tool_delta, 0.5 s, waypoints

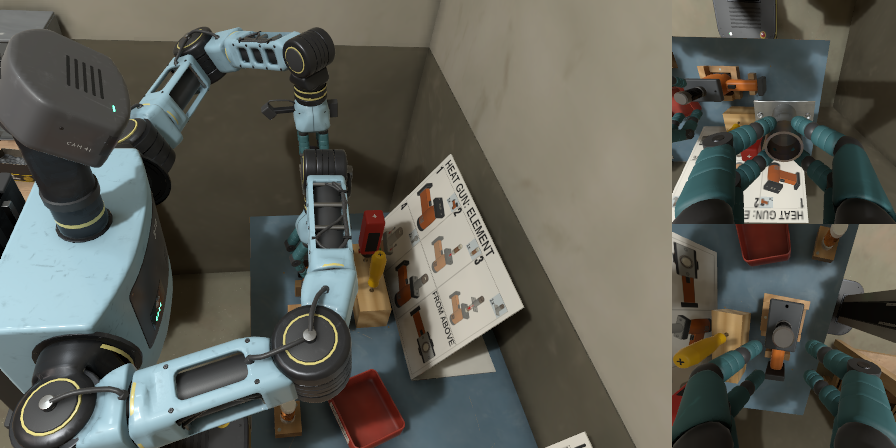R 28 718 561, 1 100 -6, -95 0 -30, 44, tips 19 -30 131, 19 30 131, -19 30 131, -19 -30 131. L 8 617 756, 8 100 1, -14 1 99, 14, tips 19 15 130, 19 -15 130, -19 -15 130, -19 15 130. Base. Camera 946, 6 73 68, 100 -9 0

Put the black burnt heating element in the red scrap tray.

R499500507500500500501t500500500i500500500m500500500r500499500 L500500500500500500486t500490496i500517492m500516493r500483492 B500500500
